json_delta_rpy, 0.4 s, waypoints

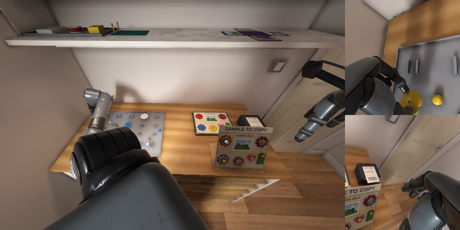R 505 14 390, 0 0 -100, 100 0 0, 96, tips 17 -13 122, 29 106 123, 6 107 125, -18 107 121. L 21 805 44, -20 -26 -95, 10 -97 24, 12, tips 17 -26 123, 25 -66 124, 6 -44 69, -13 -40 61. Base. Head 54 44. Camera 98 67 624, 42 58 -70, 81 -59 0

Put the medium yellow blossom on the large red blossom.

{"right": {"position": {"x": 0.1, "y": -0.5, "z": 0.0}}, "left": {"position": {"x": 63.7, "y": -37.9, "z": 20.8}, "rotation": {"roll": 0.7, "pitch": -2.1, "yaw": -8.4}, "grip": 0.00, "thumb": {"thumb_x": 1.0, "thumb_y": -7.2, "thumb_z": -1.7}, "index": {"index_x": 0.0, "index_y": 7.2, "index_z": -2.1}, "middle": {"middle_x": 0.0, "middle_y": 0.0, "middle_z": -3.9}, "ring": {"ring_x": 0.0, "ring_y": -1.0, "ring_z": -3.7}}, "base": {"forward": 0.0, "left": 0.1, "turn_left": 0.0}}
